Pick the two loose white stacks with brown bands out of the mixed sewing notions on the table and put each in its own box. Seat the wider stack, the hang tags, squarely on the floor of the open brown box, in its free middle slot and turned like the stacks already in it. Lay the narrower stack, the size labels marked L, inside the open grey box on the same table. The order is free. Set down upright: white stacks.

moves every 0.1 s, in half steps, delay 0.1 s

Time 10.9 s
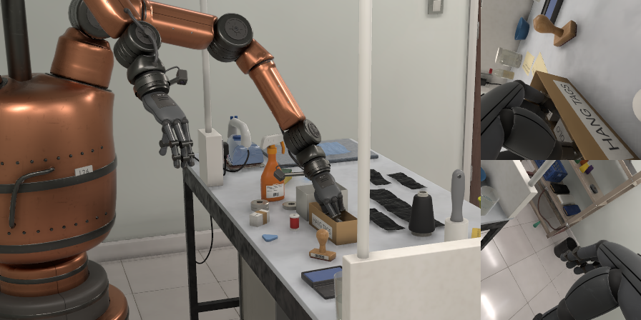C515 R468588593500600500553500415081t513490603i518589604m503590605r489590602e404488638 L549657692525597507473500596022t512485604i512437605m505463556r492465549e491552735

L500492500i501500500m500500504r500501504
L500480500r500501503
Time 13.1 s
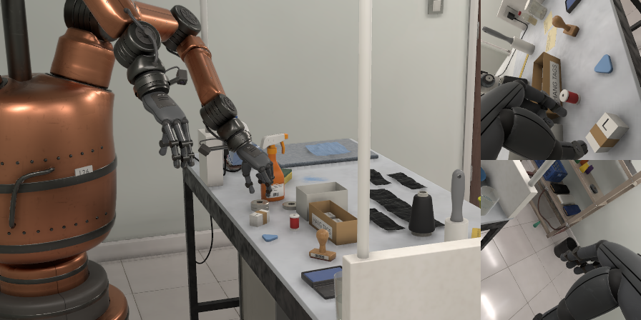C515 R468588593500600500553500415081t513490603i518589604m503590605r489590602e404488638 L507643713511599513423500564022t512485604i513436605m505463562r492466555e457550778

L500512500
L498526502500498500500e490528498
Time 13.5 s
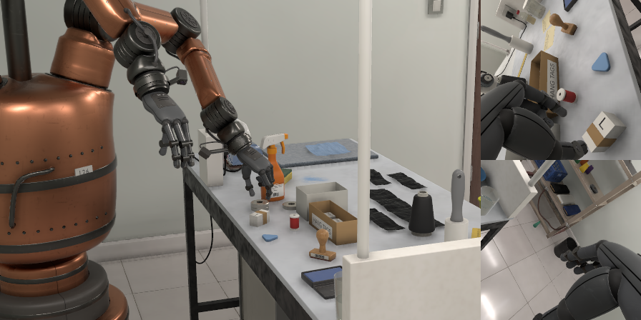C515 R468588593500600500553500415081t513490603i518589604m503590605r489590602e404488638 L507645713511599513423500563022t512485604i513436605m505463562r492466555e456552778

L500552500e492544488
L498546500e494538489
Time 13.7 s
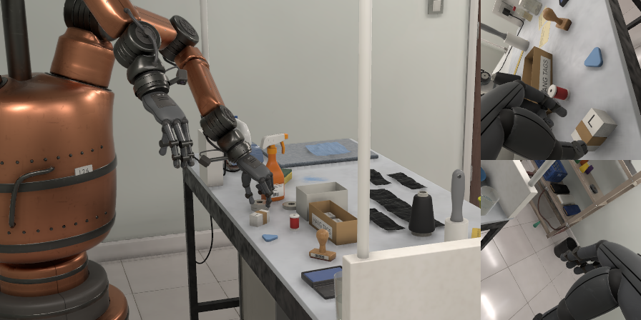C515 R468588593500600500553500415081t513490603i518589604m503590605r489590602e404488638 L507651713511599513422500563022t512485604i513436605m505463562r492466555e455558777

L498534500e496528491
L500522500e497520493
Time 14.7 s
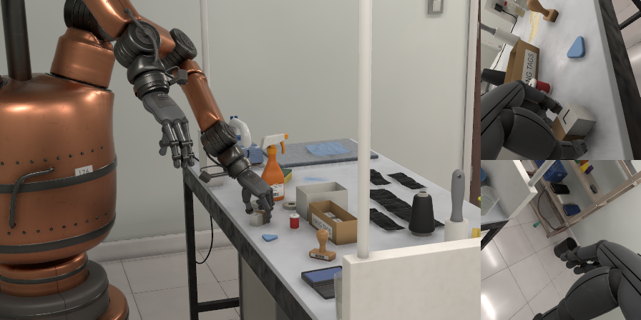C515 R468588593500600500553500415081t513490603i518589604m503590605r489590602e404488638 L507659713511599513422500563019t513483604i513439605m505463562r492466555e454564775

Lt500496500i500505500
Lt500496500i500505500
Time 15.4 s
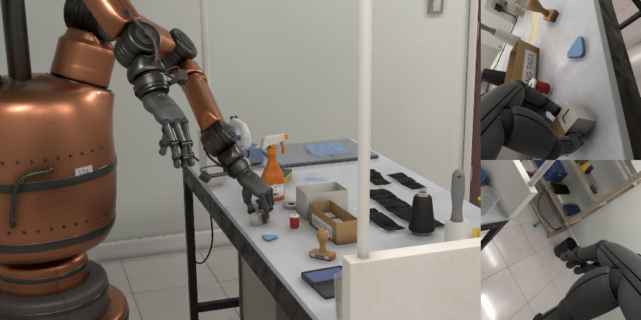C515 R468588593500600500553500415081t513490603i518589604m503590605r489590602e404488638 L507659713511599513422500563007t513475604i513447605m505463561r492466554e454564775

L509458504500494500500t501492498i501508498m500500497r500500498
L517438505500488500500r500500498e510458510
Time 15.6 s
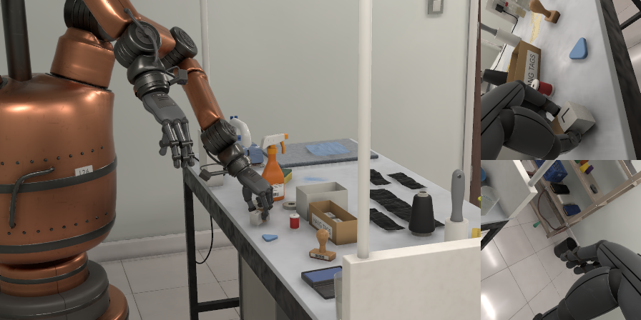C515 R468588593500600500553500415081t513490603i518589604m503590605r489590602e404488638 L507657713511599513422500563004t513473603i513449604m505463559r492466553e454563776

L531430510500478500500m500500497r500500498e513456508
L546434517500468500500t501494499i501505499r500500498e518462501
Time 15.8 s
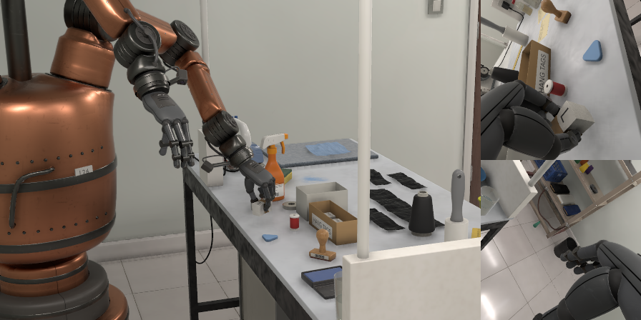C515 R468588593500600500553500415081t513490603i518589604m503590605r489590602e404488638 L509651714510599514420500560003t513472603i513450604m505463557r492466551e456558777

L557444521500460500500t500496499i500503499m500500498r500500498e521474494
L565454522500456500500t500498500i500502500m500499499r500499499e525488486
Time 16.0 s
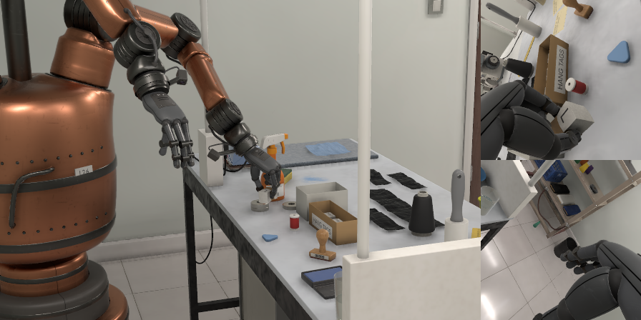C515 R467588593500600500553500415081t513490603i518589604m503590605r489590602e404488638 L513644715509599515413500550003t513472604i513450605m505463556r492466550e457554777

L569466523500454500500t500499500i500502500e528498481
L569478523502452500500t500499500i500502500m500500502r500499501e531506477
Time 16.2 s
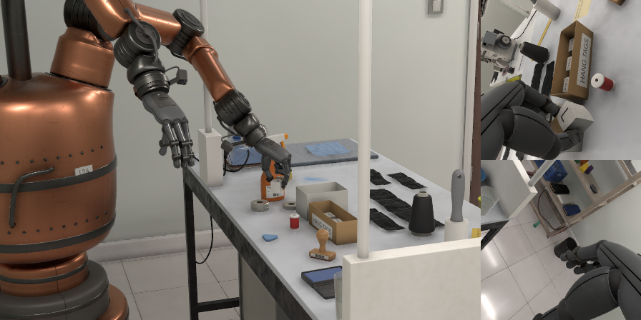C515 R468588593500600500553500415081t513490603i518589604m503590605r489590602e404488638 L520639718506599516406500535004t513473604i513449605m505463555r492466549e460552776

L569484523502452500500m500501503r500500502e536510470
L569492523500452500500m500501503r500500503e537514466
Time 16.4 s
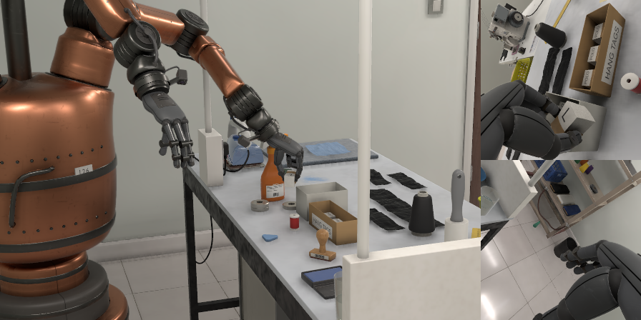C515 R468588593500600500553500415081t513490603i518589604m503590605r489590602e404488638 L528636720503599517402500517006t513474604i513448605m505463555r492465549e463552773

L567498522500454500500i500502500m500500503e535520462
L561506521500458500500t500499500r500500502e532524461
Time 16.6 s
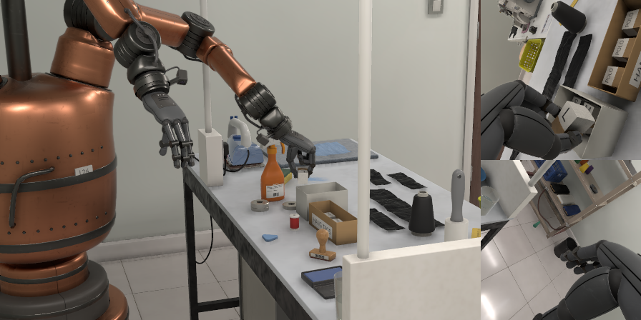C515 R468588593500600500553500415081t513490603i518589604m503590605r489590602e404488638 L535635723500599517400500499005t513474604i513448605m505464557r492465551e467554770

L550510517502466500500m500500502e527524462
L532514512502478498500t500498500r500501501
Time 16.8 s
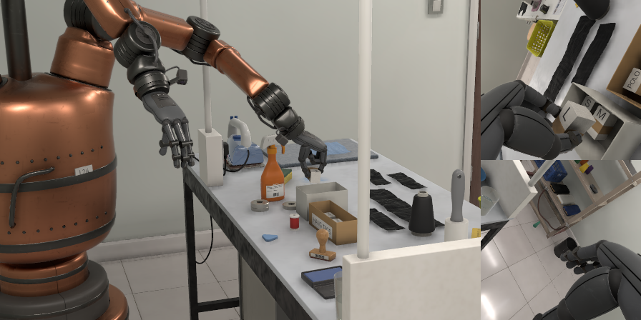C515 R468588593500600500553500415081t513490603i518589604m503590605r489590602e404488638 L542636725497599516401499483006t513474604i513448606m505463559r492465552e471556765

L517514505500488498500m500500501r500501501
Lm500500501
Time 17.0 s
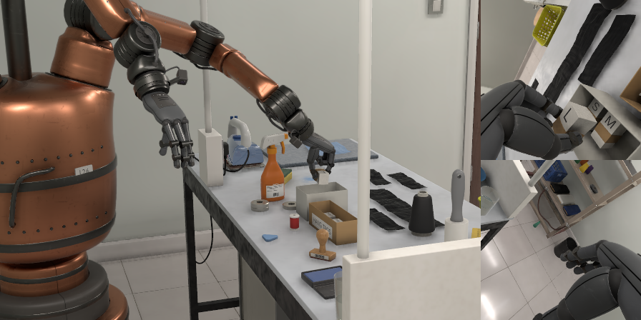C515 R468588593500600500553500415081t513490603i518589604m503590605r489590602e404488638 L546637726495598517403500474006t513474605i513448606m505464560r492466553e473559762

Lr500500501
Lm500500501
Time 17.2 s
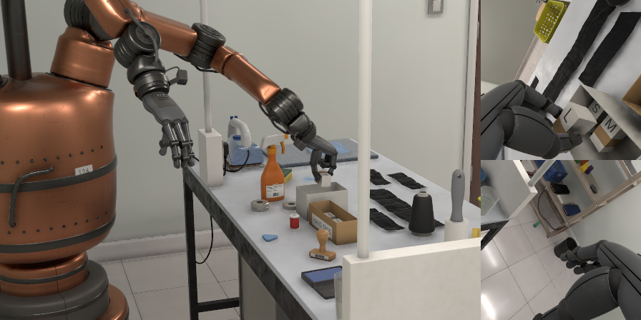C515 R468588593500600500553500415081t513490603i518589604m503590605r489590602e404488638 L547638727495599516404500472006t513474605i513448606m505464560r492466554e474559761

hold
hold
L498508502500498500500
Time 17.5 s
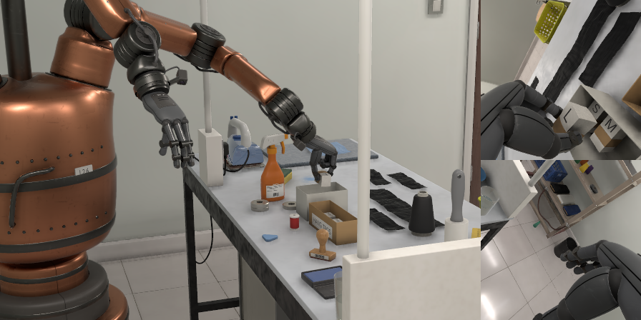C515 R468588593500600500553500415081t513490603i518589604m503590605r489590602e404488638 L547638726495599516404500472005t513474605i513448606m505464561r492466554e474559761

L495520503500494500500
L495534503500494500500
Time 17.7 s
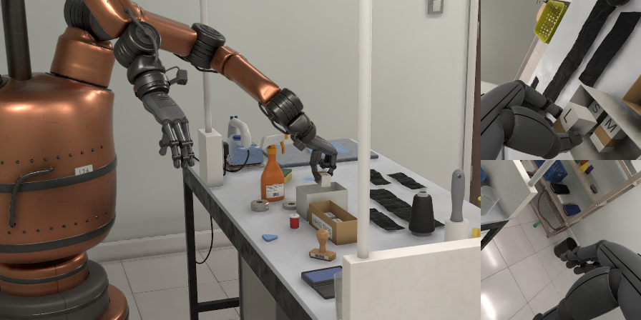C515 R468588593500600500553500415081t513490603i518589604m503590605r489590602e404488638 L547639727495599516404500472005t513474605i513448606m505464561r492466554e473560761

L496542501500496500500
L498540500e499528486
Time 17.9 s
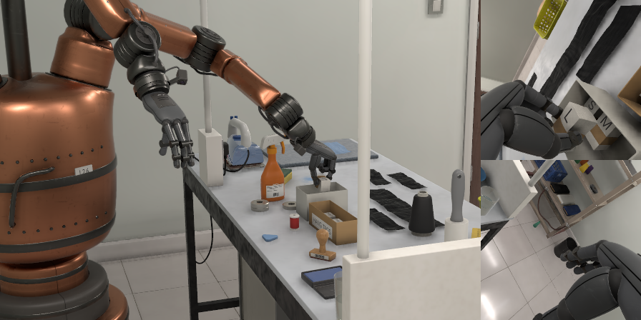C515 R468588593500600500553500415081t513490603i518589604m503590605r489590602e404488638 L546642727495599516405500469005t513474605i513448606m505464561r492466554e473562760

L500532500e498524487
L500524500e500516490
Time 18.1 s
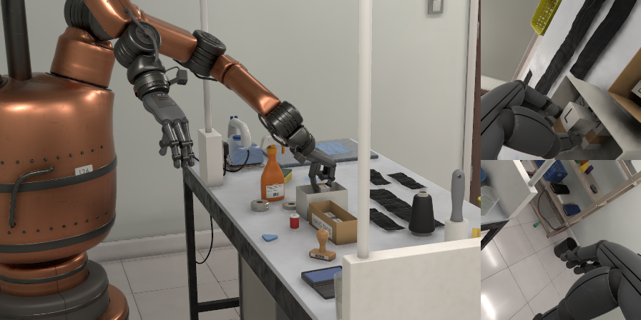C515 R468588593500600500553500415081t513490603i518589604m503590605r489590602e404488638 L546647727495599516405500469005t513474605i513448606m505464561r492466554e473565758

L498518500e499512492
Le499510496
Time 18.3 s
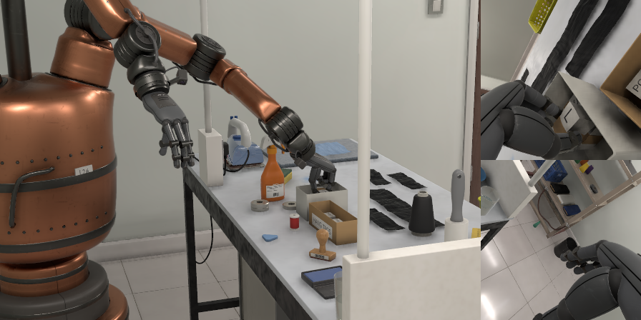C515 R468588593500600500553500415081t513490603i518589604m503590605r489590602e404488638 L546650727495599516405500469005t513474605i513448606m505464561r492466554e473567757

hold
hold
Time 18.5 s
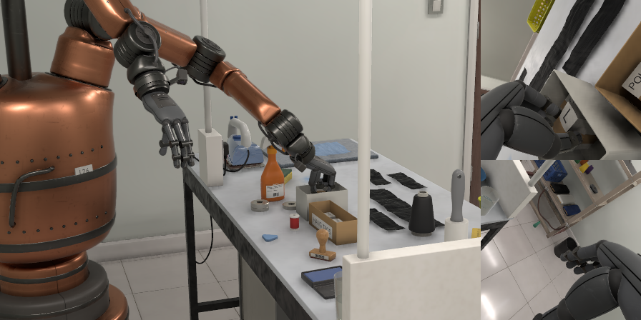C515 R468588593500600500553500415081t513490603i518589604m503590605r489590602e404488638 L546651727495599516405500469005t513474605i513448606m505464561r492466554e473568757

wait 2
L500500500
Lt500502500i500498500
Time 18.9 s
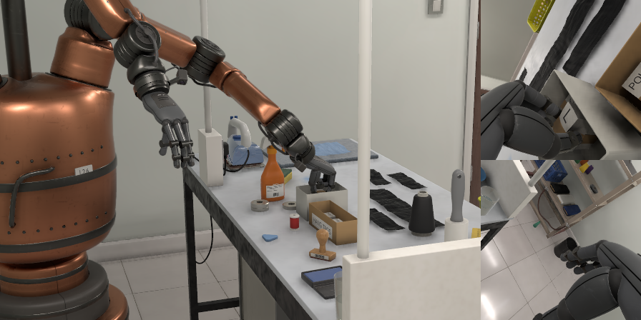C515 R468588593500600500553500415081t513490603i518589604m503590605r489590602e404488638 L546651727495599516405500469005t513474605i513448606m505464561r492466554e473568757

Lt500510500i500490500m500500501r500500501
Lt500514500i500485500
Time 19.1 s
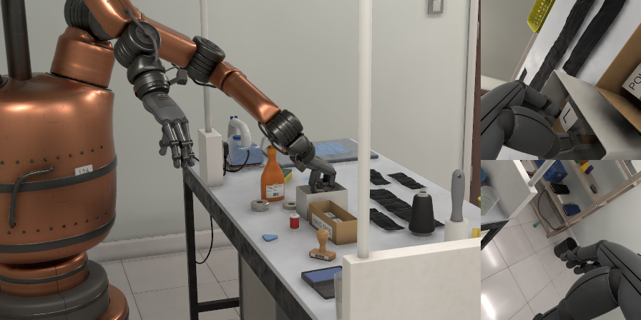C515 R468588593500600500553500415081t513490603i518589604m503590605r489590602e404488638 L546651727495599516405500469006t513474605i513448606m505464561r492466554e473568757

Lt500513500m500500501r500500501
hold
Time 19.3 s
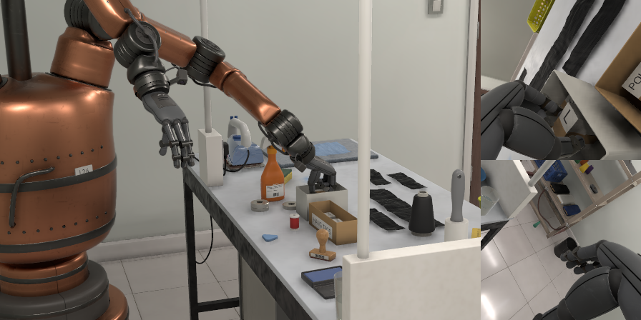C515 R468588593500600500553500415081t513490603i518589604m503590605r489590602e404488638 L546651727495599516405500469018t513482605i513439606m505464562r492466555e473568757

Li500497499
hold
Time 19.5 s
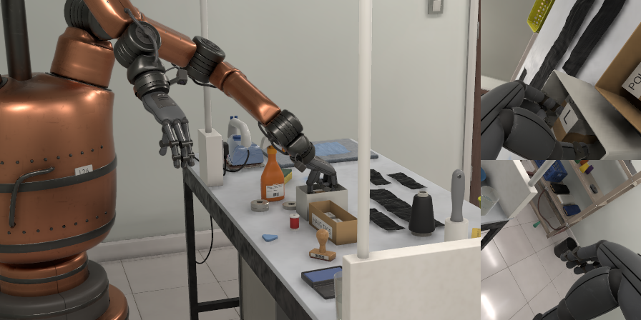C515 R468588593500600500553500415081t513490603i518589604m503590605r489590602e404488638 L546651727495599516405500469027t512488605i513433606m505464562r492466555e473568757

hold
hold
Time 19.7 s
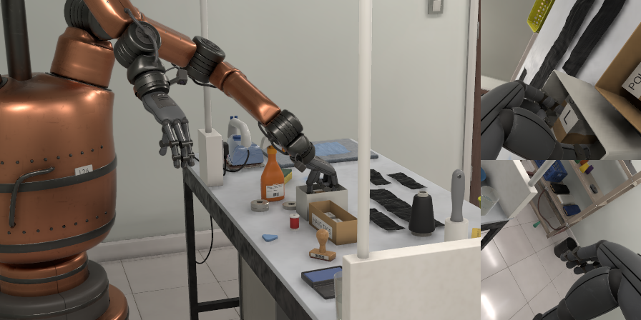C515 R468588593500600500553500415081t513490603i518589604m503590605r489590602e404488638 L546651727495599516405500469029t512490605i513432605m505464562r492466555e473568757

hold
L500498500
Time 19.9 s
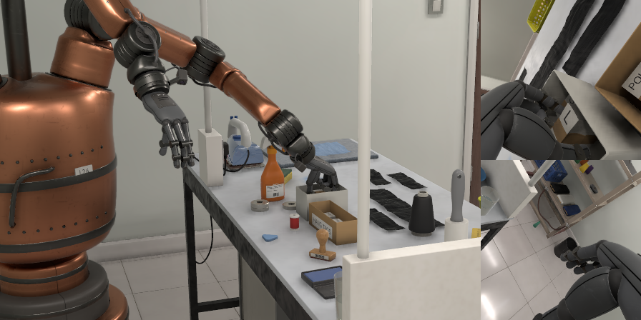C515 R468588593500600500553500415081t513490603i518589604m503590605r489590602e404488638 L546651727495599516405500469029t512490605i513432605m505464562r492466555e473568757

hold
hold
hold
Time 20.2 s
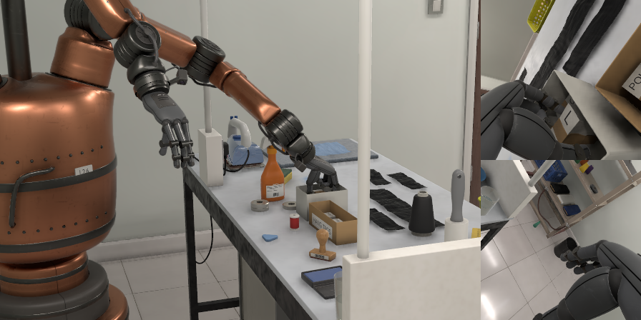C515 R468588593500600500553500415081t513490603i518589604m503590605r489590602e404488638 L546651727495599516405500469029t512490605i513432605m505464562r492466555e473568757

hold
L500496500
L498484500
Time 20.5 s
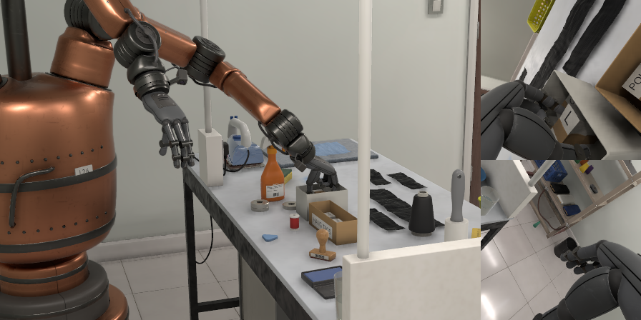C515 R468588593500600500553500415081t513490603i518589604m503590605r489590602e404488638 L546651727495599516405500469029t512490605i513432605m505464562r492466555e473568757

L498470502
L500446502
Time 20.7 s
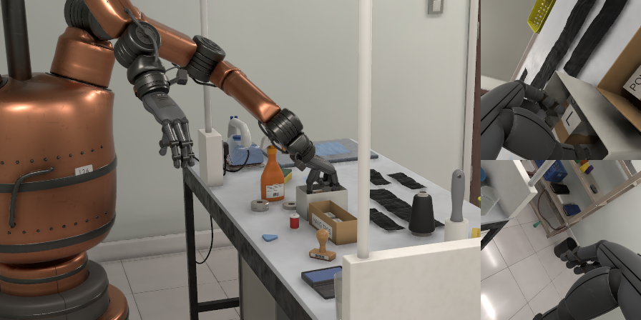C515 R468588593500600500553500415081t513490603i518589604m503590605r489590602e404488638 L546650727495599516405500469029t512490605i513432605m505464562r492466555e473567757

L502424500e504454523
L502412500e502452525
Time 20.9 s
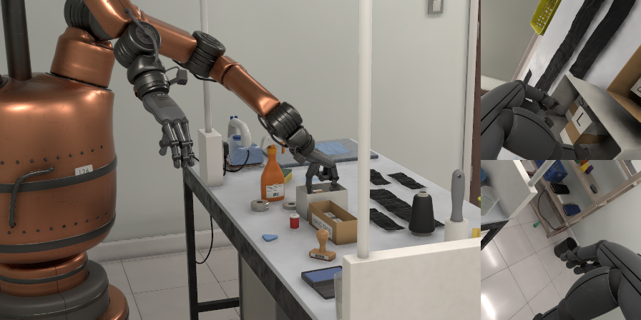C515 R468588593500600500553500415081t513490603i518589604m503590605r489590602e404488638 L546644727495599516405500469029t512490605i513432605m505464562r492466555e473563759

L500414500e500452522
L500434502e501460514
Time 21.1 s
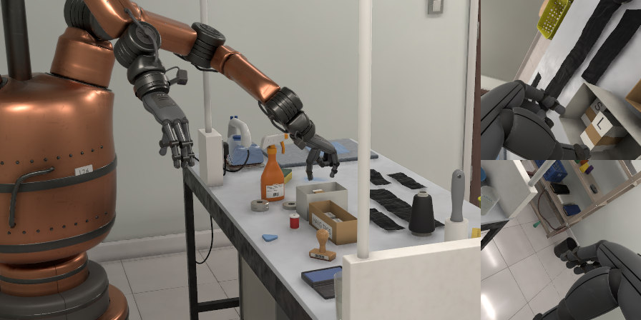C515 R468588593500600500553500415081t513490603i518589604m503590605r489590602e404488638 L546635727495599516405500469029t512490605i513432605m505464562r492466555e473558762

L500454500e500472510
L500478500
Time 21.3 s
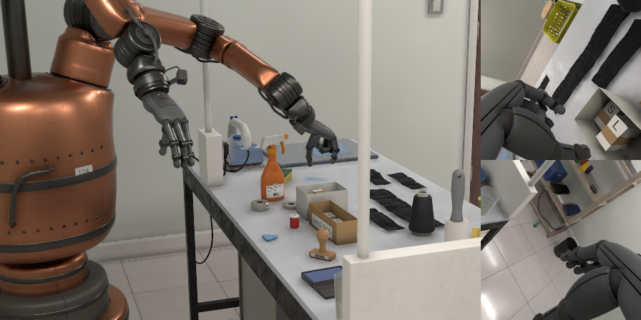C515 R467588593500600500553500415081t513490603i518589604m503590605r489590602e404488638 L546627727495599516405500469029t512490605i513432605m505464562r492466555e473553764

hold
hold
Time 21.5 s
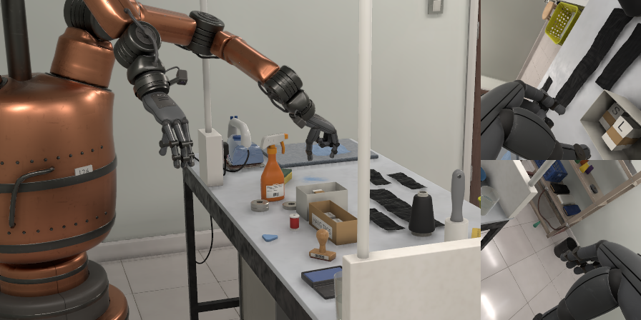C515 R468588593500600500553500415081t513490603i518589604m503590605r489590602e404488638 L546625727495599516405500469029t512490605i513432605m505464562r492466555e473552765

hold
hold
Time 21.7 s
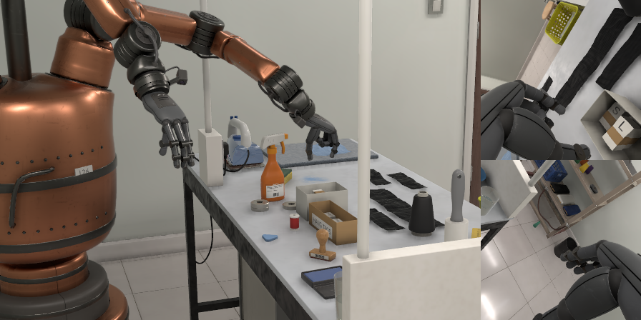C515 R468588593500600500553500415081t513490603i518589604m503590605r489590602e404488638 L546625727495599516405500469029t512490605i513432605m505464562r492466555e473552765

hold
hold
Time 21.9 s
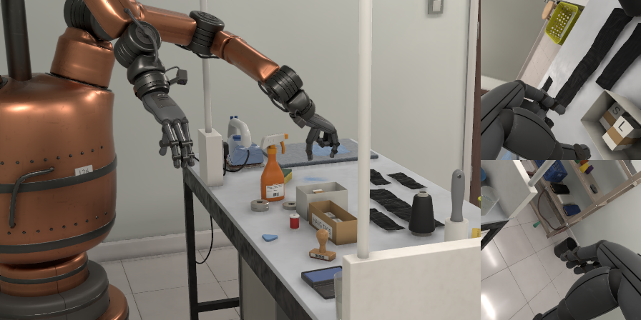C515 R468588593500600500553500415081t513490603i518589604m503590605r489590602e404488638 L546625727495599516405500469029t512490605i513432605m505464562r492466555e473552765

hold
hold
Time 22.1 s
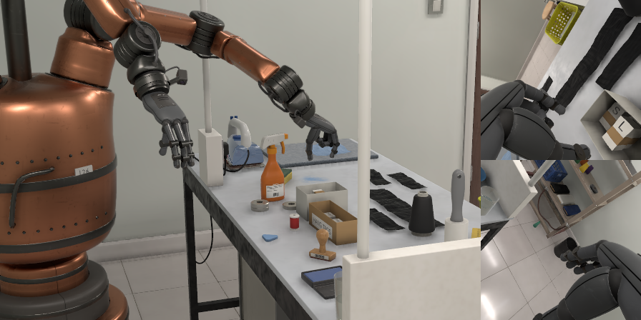C515 R468588593500600500553500415081t513490603i518589604m503590605r489590602e404488638 L546625727495599516405500469029t512490605i513432605m505464562r492466555e473552765

hold
hold
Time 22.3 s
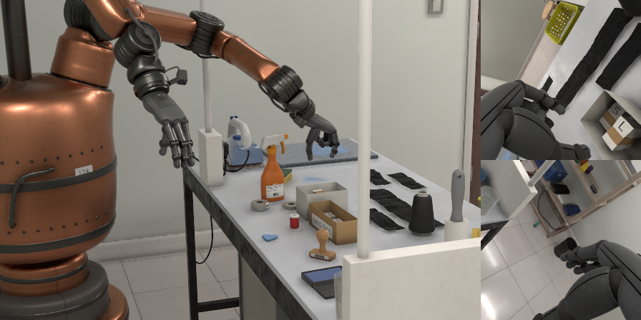C515 R468588593500600500553500415081t513490603i518589604m503590605r489590602e404488638 L546625727495599516405500469029t512490605i513432605m505464562r492466555e473552764

done
